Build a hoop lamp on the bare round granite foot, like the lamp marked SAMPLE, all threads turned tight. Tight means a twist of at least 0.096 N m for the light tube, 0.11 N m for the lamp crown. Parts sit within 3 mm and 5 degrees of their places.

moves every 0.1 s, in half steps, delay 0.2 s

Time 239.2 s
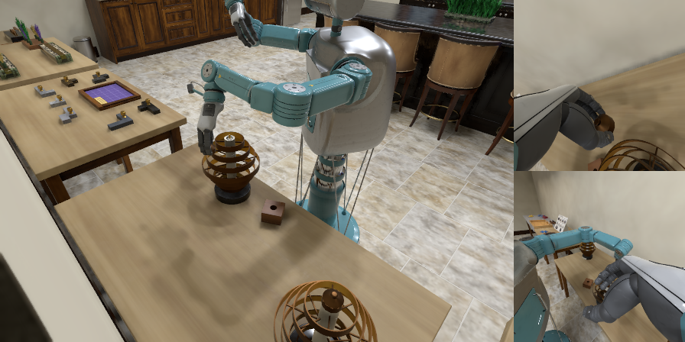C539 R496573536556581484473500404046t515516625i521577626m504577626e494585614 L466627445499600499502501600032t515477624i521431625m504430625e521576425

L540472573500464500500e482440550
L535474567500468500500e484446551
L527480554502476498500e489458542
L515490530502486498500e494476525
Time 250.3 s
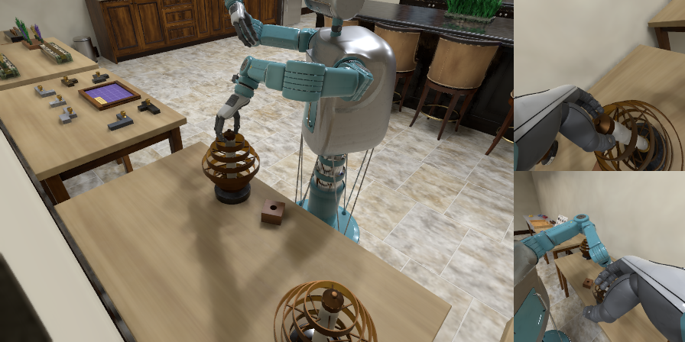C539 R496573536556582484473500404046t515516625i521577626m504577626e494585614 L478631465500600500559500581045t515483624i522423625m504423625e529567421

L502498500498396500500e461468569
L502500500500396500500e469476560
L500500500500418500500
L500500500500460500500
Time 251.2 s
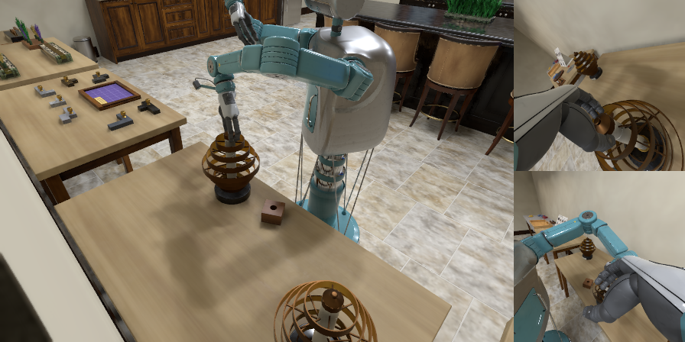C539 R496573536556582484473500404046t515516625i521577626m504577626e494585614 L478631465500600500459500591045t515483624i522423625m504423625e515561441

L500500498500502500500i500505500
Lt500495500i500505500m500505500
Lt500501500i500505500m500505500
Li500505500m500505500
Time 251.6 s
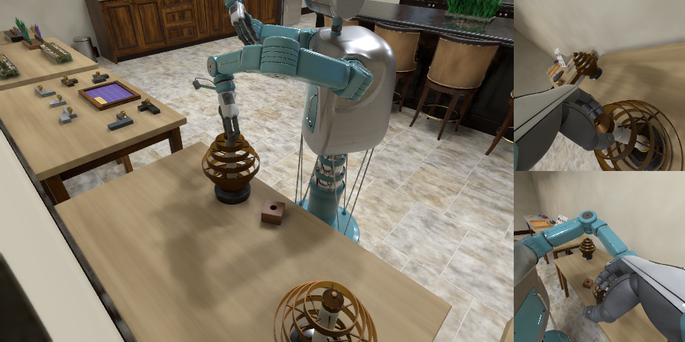C539 R496573536556582484473500404046t515516625i521577626m504577626e494585614 L478631465500600500460500592037t515480625i522428626m504428625e515561441

L502500500500502500500t501498500i500501500m499500500
Lt501489498i499504499m500500499
L500500500500508500500t502481496i499508497m500502498
L498502500500544500500t502478495i499512497m501506498e513484492
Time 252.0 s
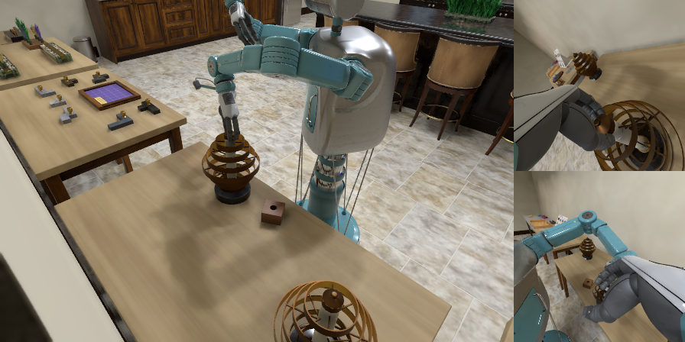C539 R496573536556582484473500404046t515516625i521577626m504577626e494585614 L478631465500600500461500592035t515481625i521430626m504431625e516561440

L498500498500582500500
L500500500500602500500t501480495i500513497
L500500500500606500500
L498500500500608500500e555498436
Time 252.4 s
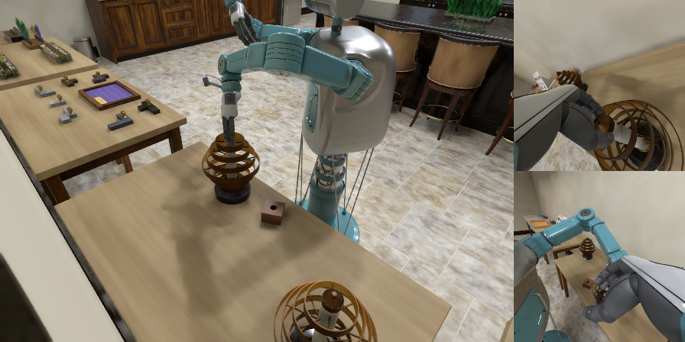C539 R496573536556582484473500404046t515516625i521577626m504577626e494585614 L478631465500600500500500600033t515479624i521431625m504431625e518558438

L498500500500606500500
L500500500502606500500e574534417
L500500500502606500500
L500500500502606500500
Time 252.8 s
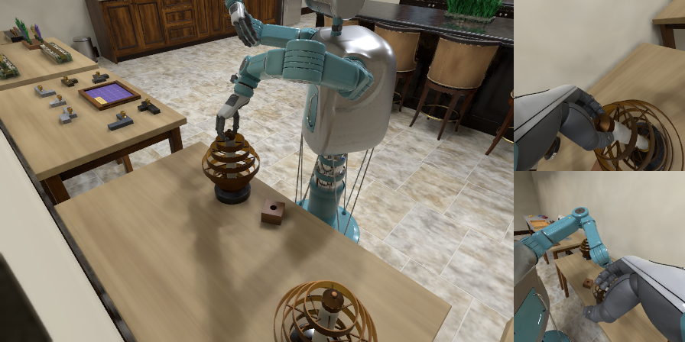C539 R496573536556582484473500404046t515516625i521577626m504577626e494585614 L478631465500600500577500564032t515478624i522431625m505431625e533561421

L500500502500606500500e581560436
L500500500500602502500
L500500500502596500500
L500500500500590500500
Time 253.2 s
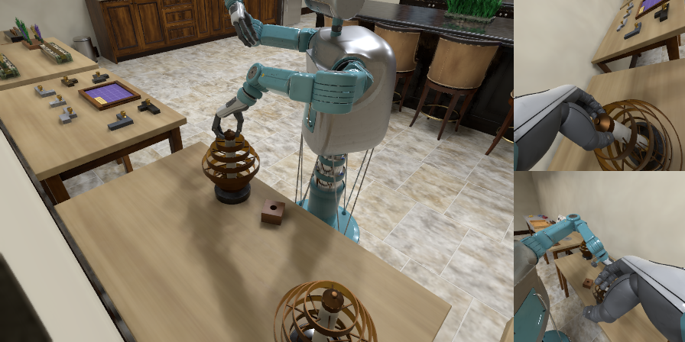C539 R496573535556582484473500404046t515516625i521577626m504577626e494585614 L478631465500600500600500492032t514478624i522431625m505431625e549572407

L500500500500586500500
L500500500500584500500e495522497
Re500502500 L500500500500586500500e478532502
L502500500500588500500
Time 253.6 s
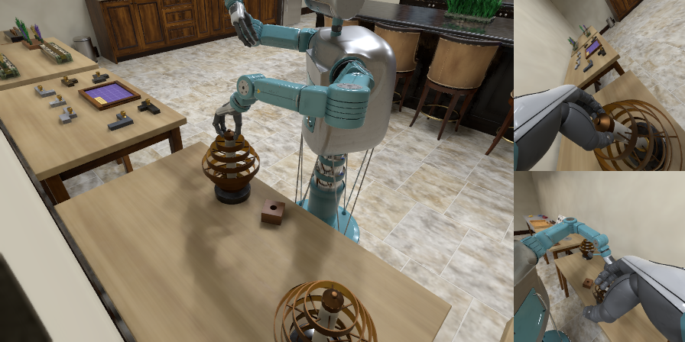C539 R496573536556582484473500404046t515516625i521577626m504577626e494585614 L478631465500600500580500441032t515478624i522431625m505431625e553576405

L502502500500596500500
L502502500500602500500
L502500500500606500500
L500500500500608500500
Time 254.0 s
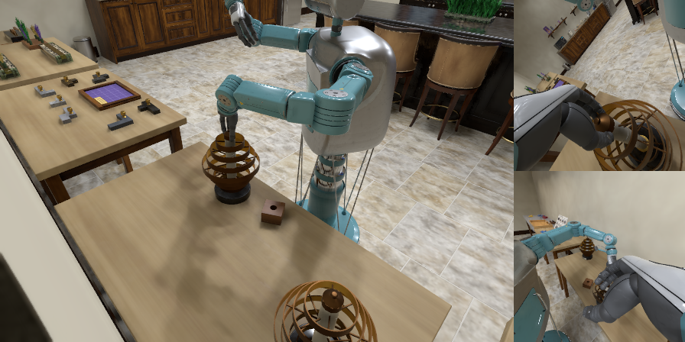C539 R496573536556582484473500404046t515516625i521577626m504577626e494585614 L478631465500600500517500402032t515478624i522431625m505431625e542581409

L500500500498608500500
L502502500498608500500e421496563
L502502500498608500500e430486566
L502500498498608500500
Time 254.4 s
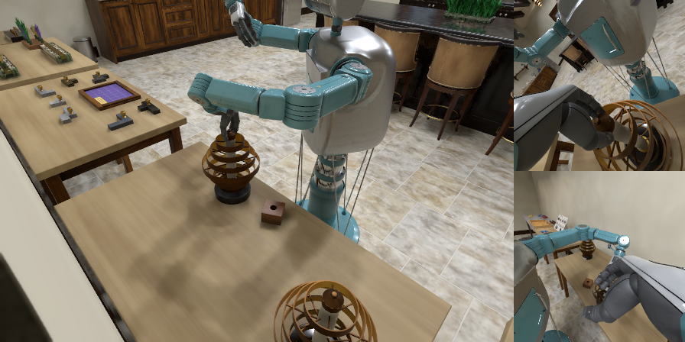C539 R496573535556582484473500404046t515516625i521577626m504577626e494585614 L478631465500600501443501418032t515478624i522431625m505431625e525582420

L500500498498608500500e453484560
L500502498498606500500e461464559
L500500498498606502500t503480495m500506498e474450551
L500500498498606502500e482454541
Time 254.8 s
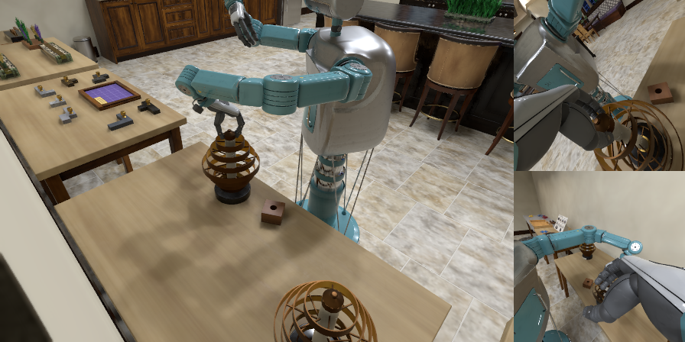C539 R496573535556582484473500404046t515516625i521577626m504577626e494585614 L478631465501600501402501482032t515478624i522431625m505431625e515578433

L500500498498578500500
L500500498498536500500
hold
hold
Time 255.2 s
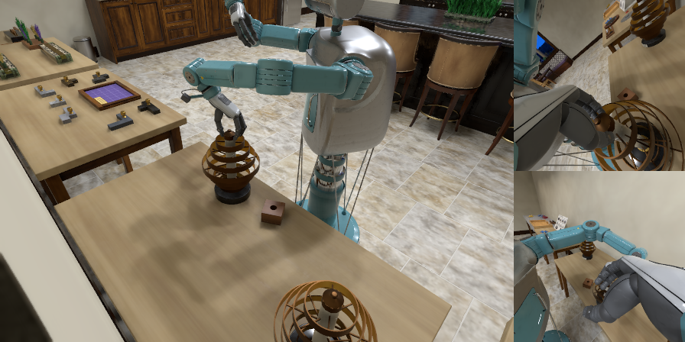C539 R496573536556582484473500404046t515516625i521577626m504577626e494585614 L478631465501600500407501536032t516478624i522431625m504431625e512572439

hold
Lt501487497i499509498m500503499
L500500498500498500500t500497500i500502500m500501500
Lt500501500i500499500m500499500
L500500500500496500500t500501500i500499500m500498500
L500502500500484500500t500501500i500498500m500498500
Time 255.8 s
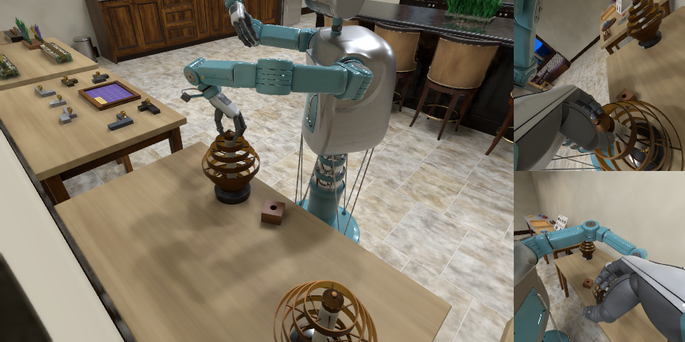C539 R496573536556582484473500404046t515516625i521577626m504577626e494585614 L478631465501600500406500535035t515480624i522430626m504431625e512572439

L500502500500468500500t501502500i500497500m500497500
L500500500500438500500t501504500i500494500m500495500e506506487
L500500500500410500500t500504500m500495500
L500500500500398500500t499501500e526502461
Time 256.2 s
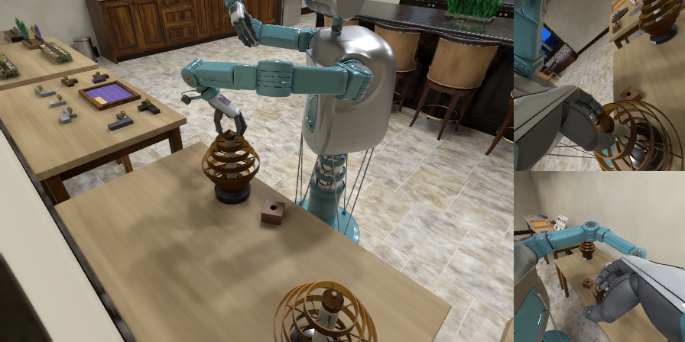C539 R496573536556582484473500404046t515516625i521577626m504577626e494585614 L478631465500600500402500519039t516482624i522427626m504428625e513573438

L500500500500396500500m500498500
L500498502500396500500
L500500502500396500500e559500436
L500500500500396500500i499500500
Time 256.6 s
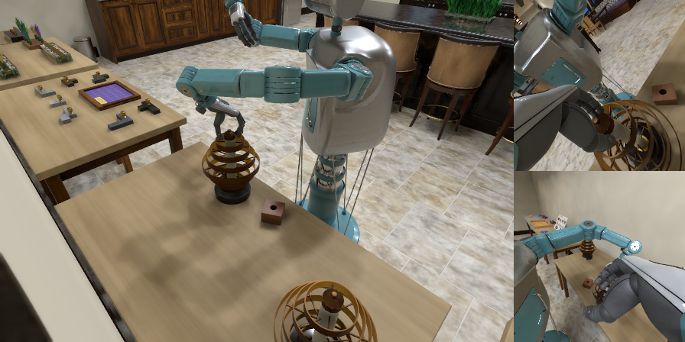C539 R496573536556582484473500404046t515516625i521577626m504577626e494585614 L478631465500600500421500439046t515484624i522423626m504423625e520574428

Re500500498 L500500500500396500500e575494437
L500498500500396502500
L500500502500398502500
L500500502500398500500
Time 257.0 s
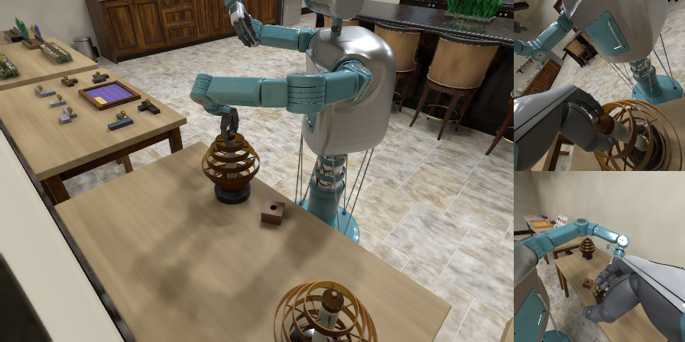C539 R496573536556581484473500404046t515516625i521577626m504577626e494585614 L478631465500600499476500403046t515483624i521423626m504423625e531574418

L498500500502398500500
L498498500502406502500
L500498502502416502500
L500500502502422500500e525500492
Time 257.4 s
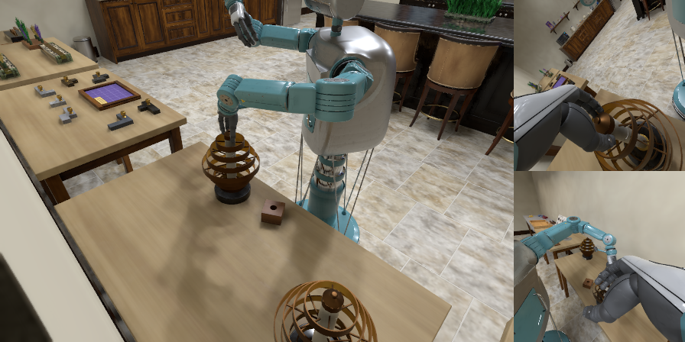C539 R496573536556581484473500404046t515516625i521577626m504577626e494586614 L478631465500600499548500412046t515483624i521423626m504423625e546573408

L498500500500422500500e511512494
L498500498500422500500e499520496
L498500498500416500500e482516503
L498500498500408500500
